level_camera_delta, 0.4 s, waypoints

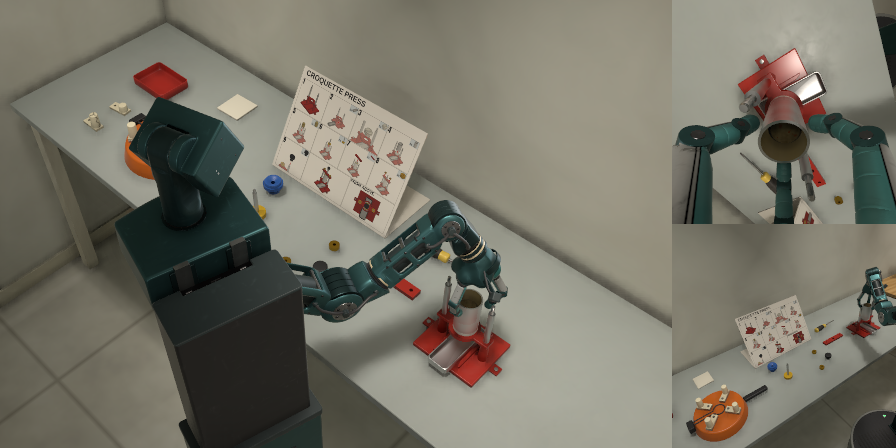R 271 1359 1037, 0 100 0, -97 0 23, 62, tips 0 -39 152, 34 20 152, -34 20 153. Base. Camera 1537, -1 73 68, 100 1 0

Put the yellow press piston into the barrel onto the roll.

R488446515500500500478t500512500i490494500m511494500 B500500500
